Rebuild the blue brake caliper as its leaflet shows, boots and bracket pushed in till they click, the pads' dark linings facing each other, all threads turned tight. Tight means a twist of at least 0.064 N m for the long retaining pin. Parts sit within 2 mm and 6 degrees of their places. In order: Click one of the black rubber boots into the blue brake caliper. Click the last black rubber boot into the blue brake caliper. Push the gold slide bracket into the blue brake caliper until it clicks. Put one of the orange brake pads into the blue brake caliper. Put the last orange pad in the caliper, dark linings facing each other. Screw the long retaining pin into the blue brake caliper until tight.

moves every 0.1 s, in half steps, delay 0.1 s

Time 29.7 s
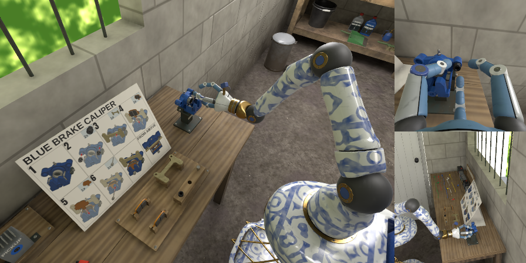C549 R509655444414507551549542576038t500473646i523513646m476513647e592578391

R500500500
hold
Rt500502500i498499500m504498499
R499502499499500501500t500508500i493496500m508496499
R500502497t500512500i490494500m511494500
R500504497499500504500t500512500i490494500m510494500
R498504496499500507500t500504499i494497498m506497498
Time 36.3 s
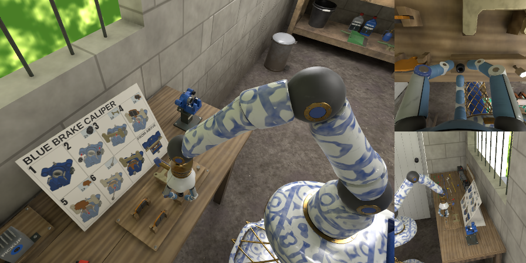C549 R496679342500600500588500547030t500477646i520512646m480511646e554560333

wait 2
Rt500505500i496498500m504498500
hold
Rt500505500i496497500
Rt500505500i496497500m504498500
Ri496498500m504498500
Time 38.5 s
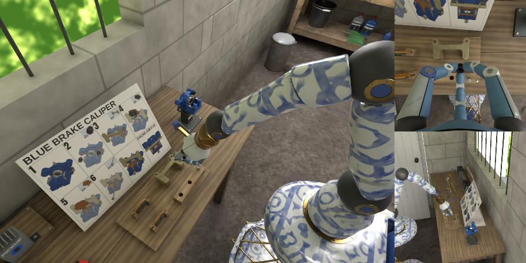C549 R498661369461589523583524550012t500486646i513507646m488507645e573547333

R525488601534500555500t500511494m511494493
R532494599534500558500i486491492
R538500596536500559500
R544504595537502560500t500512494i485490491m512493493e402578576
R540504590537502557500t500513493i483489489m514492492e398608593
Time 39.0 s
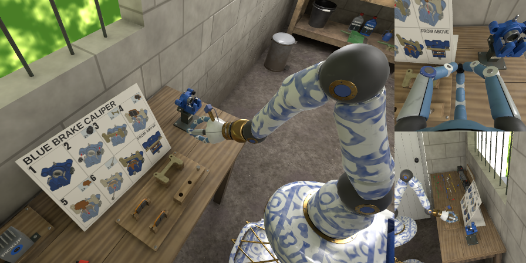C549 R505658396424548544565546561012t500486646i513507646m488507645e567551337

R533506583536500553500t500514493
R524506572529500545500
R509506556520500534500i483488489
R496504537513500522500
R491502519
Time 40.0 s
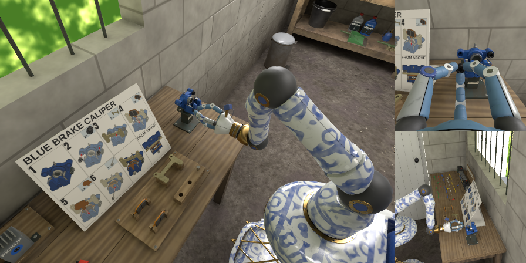C549 R509657417414501551544551574012t500486646i512507646m488507645e549580363

R479498511500502503500
R467498519e492502491
R460498523
R459498525
R464500522
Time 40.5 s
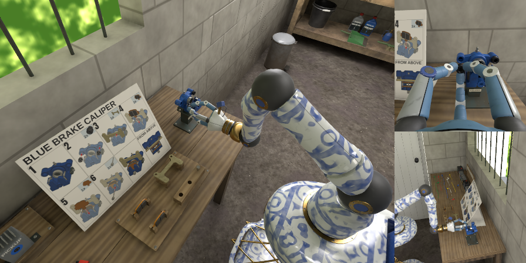C549 R501657421414499552544552573012t500486646i512507646m488507645e548581362

R474502517
R485502511501500499500
R491500508505500497500
R493498505507500495500
R495500503492500500500
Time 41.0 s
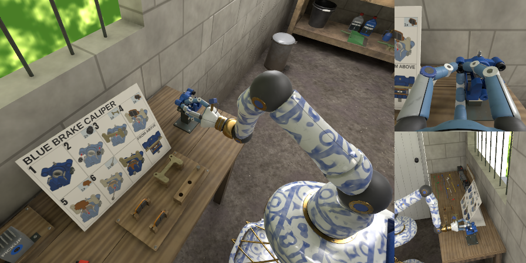C549 R496657425414499552545549575012t500486646i513507646m488507645e547582362

R495498503479500508500
R495498503490500502500
R495498503505500491500e494494486
R497496503498500496500
R497498503483502504500
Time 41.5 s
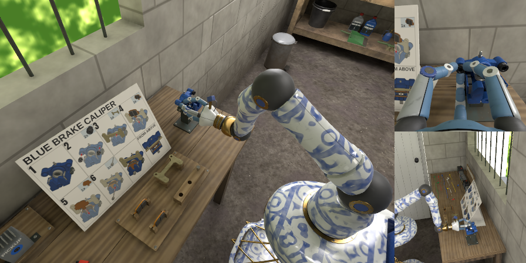C549 R494657426414503552545553572012t500486646i512507646m488507645e548580361

R497498503490502499500
R497498500505500491500
R497498500505498494500
R497498503496500502500t501513493i484488489m513492492
hold
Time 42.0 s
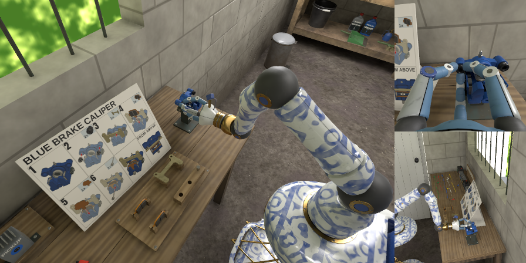C549 R494657426415507552546555569012t500486646i512507646m488508645e549578361

hold
Rm515490491
Rt501514493i483489489m515489491
Rt500511495i487492492m512491493
Rt500504498i495497498m504497498
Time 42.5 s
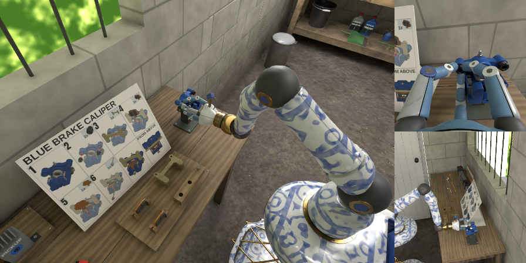C549 R494657426415507552546557568012t500486646i512505645m488508645e549578361

Rt500499500i501500500m499500500
Rt500499500i501501500m499501500
Rt500498500i502501500m499501500
Rt500498500i502501500m499501500
R499500499t500494500i505503500m495502500
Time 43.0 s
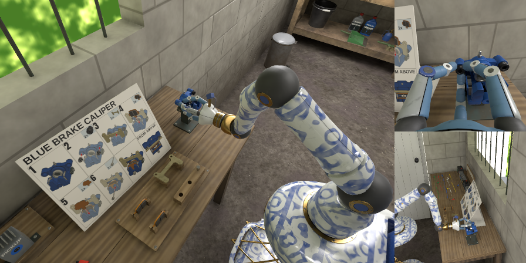C549 R494657426415507552546557568016t500484646i514507645m486510646e549578361

Rt500491500i508506501m489505500
Rt500492500i508505501m488506500
Ri505504501m488506501
Rm492506501
Ri502501500m495504501
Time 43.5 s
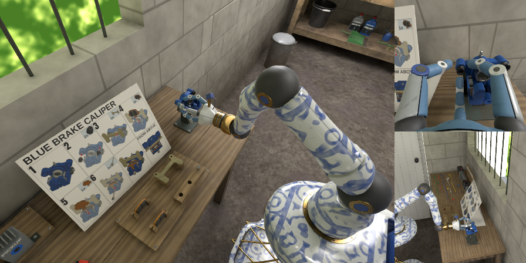C549 R494657426415507552546557568038t500474646i522512646m474514646e549578361

Rt500499500i502502500
R499498499m500502501
R498496496i501502501m501502501
R500494492m503501501
R499492489m504499500
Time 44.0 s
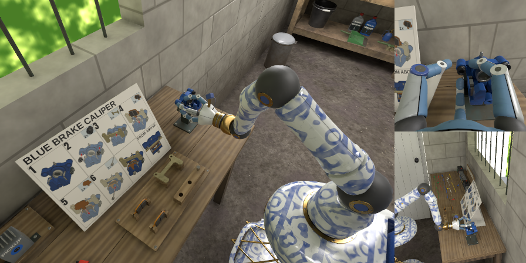C549 R493656426415507552546557568043t500473646i524514647m471517647e549577360

R504494490i499499500m505497500
R509498490m504497499
R515500489
R516500491
R511500497
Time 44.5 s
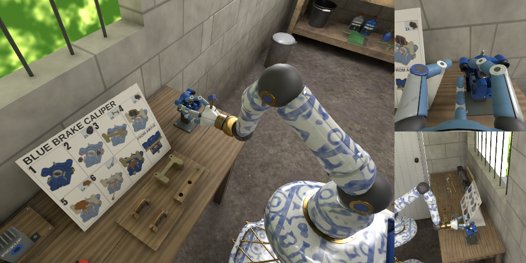C549 R496655422415507552546557568038t500473646i523513647m476514647e550576359

hold
hold
hold
R501500501501500501500t500504500i494497499m504497500
R501502501t500510500i490494499m509494500
R503504503504500501500t500511500i489494500m510494500
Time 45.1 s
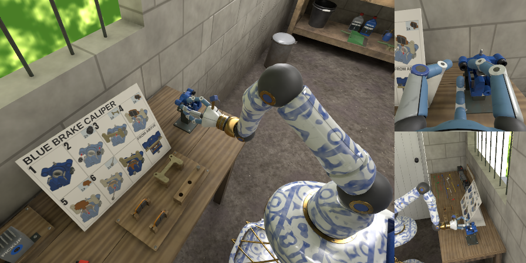C549 R497656422415506552546557568033t500475646i520512647m478513647e550576360

R503504503507500501500t500511500i491495500m510494500
R503504503507500501500t500508496i489493494m512493494
R503504503506500503500t500500501i498499500m502499500
R504504504506500503500t500502499i496498498m504498498e489518503
R502504504507498501500t500515493i482490488m518490488
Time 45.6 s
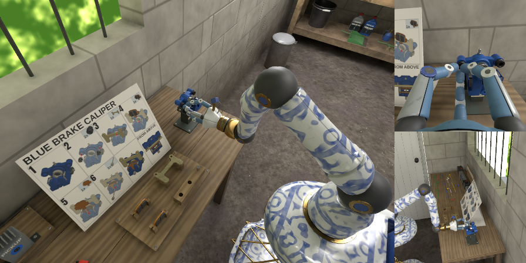C549 R498657423415502552545554571006t500487645i508505645m491505645e549579361

R495502506t500500501i502501502m499501502
R489502509503500503500t500502499i496498498m504498498
R486502509t500498501i500501501m500501501
R484500509t500501500i499500500m501500500
R482498511t500502499i497499499m504499499
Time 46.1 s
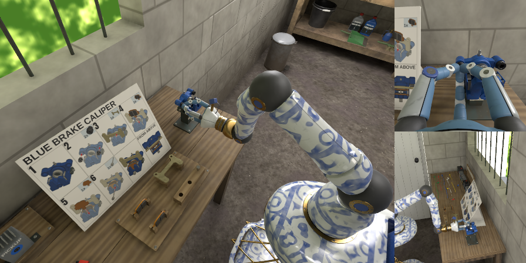C549 R496657425414499552544552573000t500490645i506503644m493503644e547582362

R477498514t500502499m503499499
R474498514t500507497i492496496m508496496
R473498516500500500500t500511495i487494493m513494493
Rt500513493i484492490m516492490
Rt500513493i484492489m517492489
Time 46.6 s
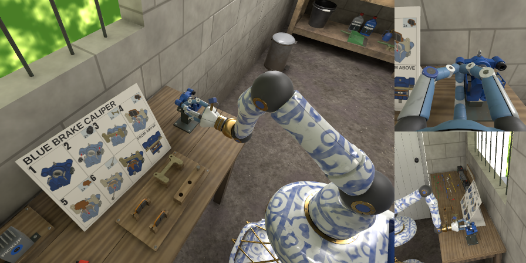C549 R495657425414500552544552573000t500491644i505502643m494502643e547582363

Rm516492490
Rt500513493i483492489m517492489
Rt500515492i482491488m518491488
Ri481491487m519491487e524492524
R474502517e552484552
Re567486566
Re572492567
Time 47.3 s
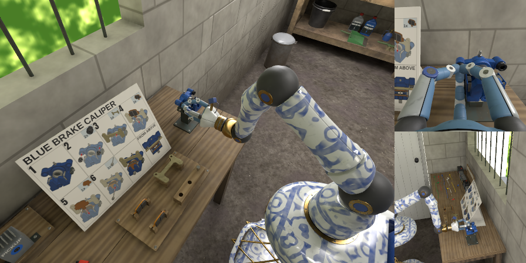C549 R495657425414499552544552574000t500491644i505502642m495502642e552581368

Re573498565
Re574506564
Rm519490487e574516561
Re577524558
Re578534557
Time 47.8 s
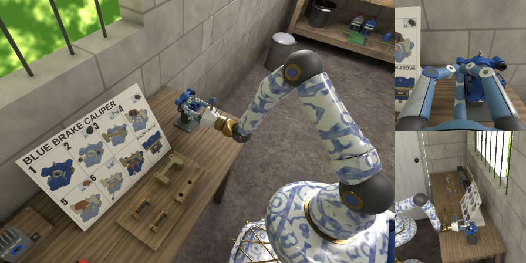C549 R495657425414499552544552573000t500491644i505502642m495502642e573581385

Re581542554
R475504516e579552549
Re576560544
R480502514e548542527
R487502512e520518510
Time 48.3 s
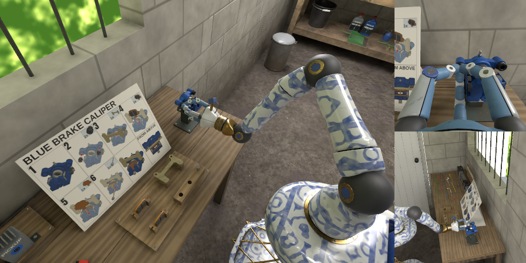C549 R495657425414499552544552573000t500491644i505502642m495502642e595592399

R500502503
R516502491
R538502475501500496500t500514492i483491488m518492488
R555498463507498490500t500511494i485493490m515493490
R549496458513490477500t500497502i505504503m496504503
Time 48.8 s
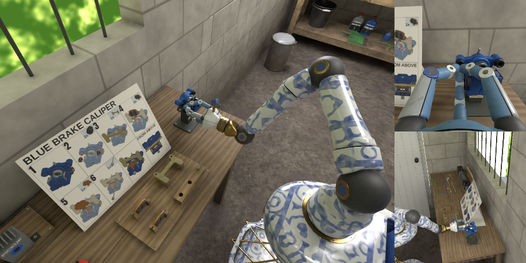C549 R499657423414500552544551574000t500492644i505502643m495502643e601592400

R534494456519484461500
R519492455529478443500
R505490456537472429500t500499501
R498490458540468423500m499501501
R496490456541468421500
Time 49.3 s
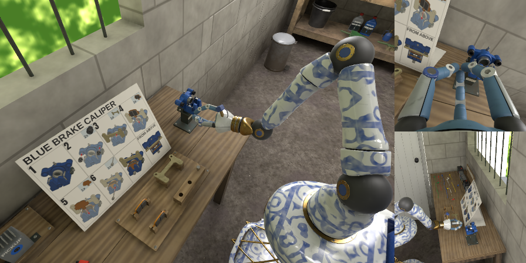C549 R507657411412526540545514589006t500489646i510505646m491505646e601569386

R496490456538470421500
R493490456532472422500
R489492455519474425500
R488494465504484447500
hold
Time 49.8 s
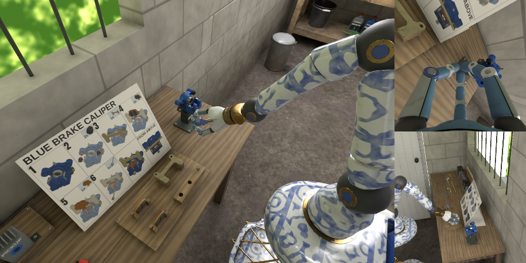C549 R506656399437570533508464593007t500489647i510506646m490506647e589547355

R499500499500500494500
hold
hold
hold
R484502475485496465500
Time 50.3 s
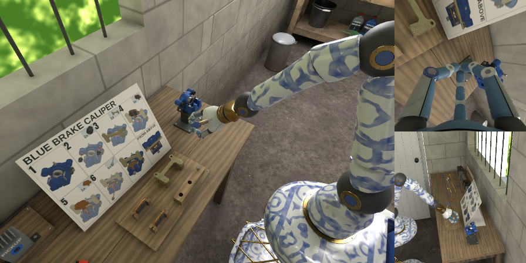C549 R506656397444576531502463593007t500489647i510506646m490506647e587546350

R472502451469492432500
R467502444466492427500
R475504453470488438500
R478504464478470453500
R479504470485448465500
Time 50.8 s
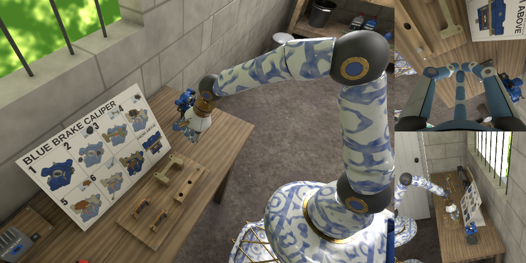C549 R501657386484598509483488598007t500489647i510506646m490506647e573552350

R480506477493426481500
R483506483498410490500e489522528
R484506485500400497500
R482504487500398500500
R482504487500398500500
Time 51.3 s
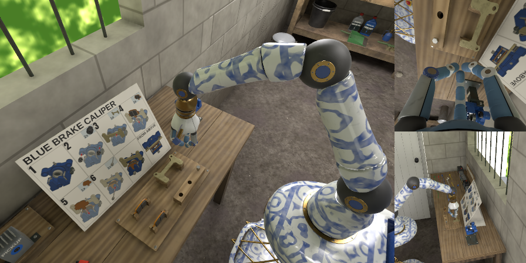C549 R497659380500600500422500563007t500489647i510506646m490506647e566560357

R484504488500396500500
R484504488500396500500
R484504488500396500500
R484504485500396500500
R482504487500398500500e496522526
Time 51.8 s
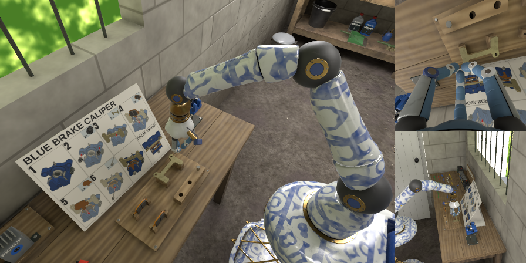C549 R492660376500600500404500472007t500489647i510506646m490506647e565564363

R482506487500398500500e494524527
R484506488500398500500e494524524
R485504487500398500500e493524520
R485504487500396500500e493526520
R482504487500396500500e491526519
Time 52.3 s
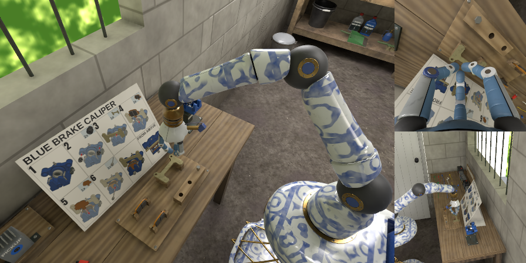C549 R487661373500600500467500406007t500489647i510506646m490506647e564570369

R482504487500396500500e490526518
R484504485500398500500e490528518
R485506487500400500500
R488514489500412500500
R490524491500428500500
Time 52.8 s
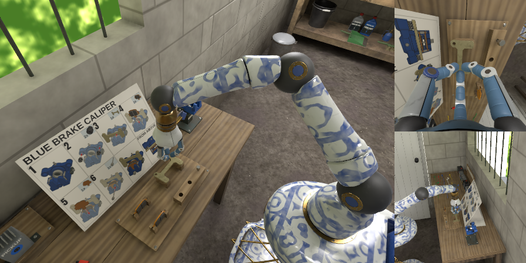C549 R483662369500600500559500419007t500489647i510506646m490506647e561577374

R491532495500452500500
R494536497500472500500
R499530499500488500500
R501520499
R501510499
